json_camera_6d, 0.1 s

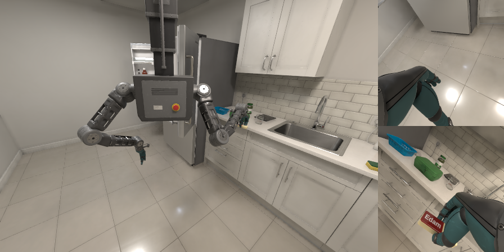R 471 -7 1230, 5 89 45, 67 -37 65, 28, tips 15 21 124, 21 63 126, 4 64 125, -12 63 122. L -407 313 1222, 2 100 6, 14 5 -99, 96, tips 15 12 123, 21 -106 124, 4 -106 125, -13 -107 122. Base. Camera 1472, 3 -92 -40
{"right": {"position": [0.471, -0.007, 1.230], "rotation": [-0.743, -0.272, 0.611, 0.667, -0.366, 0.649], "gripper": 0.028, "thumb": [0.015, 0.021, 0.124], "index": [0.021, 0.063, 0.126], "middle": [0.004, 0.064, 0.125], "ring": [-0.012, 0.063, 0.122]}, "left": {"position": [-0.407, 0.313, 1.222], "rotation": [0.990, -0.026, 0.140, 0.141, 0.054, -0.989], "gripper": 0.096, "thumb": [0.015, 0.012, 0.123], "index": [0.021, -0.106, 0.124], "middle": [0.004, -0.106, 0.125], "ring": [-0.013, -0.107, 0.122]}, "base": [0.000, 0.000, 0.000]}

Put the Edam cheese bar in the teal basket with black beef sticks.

{"right": {"position": [0.471, -0.008, 1.231], "rotation": [-0.743, -0.272, 0.612, 0.667, -0.366, 0.648], "gripper": 0.013, "thumb": [0.014, 0.035, 0.121], "index": [0.020, 0.055, 0.124], "middle": [0.004, 0.061, 0.124], "ring": [-0.012, 0.062, 0.121]}, "left": {"position": [-0.407, 0.313, 1.223], "rotation": [0.990, -0.027, 0.139, 0.141, 0.053, -0.989], "gripper": 0.096, "thumb": [0.015, 0.012, 0.123], "index": [0.021, -0.106, 0.124], "middle": [0.004, -0.106, 0.125], "ring": [-0.013, -0.107, 0.122]}, "base": [0.052, 0.029, -0.020]}
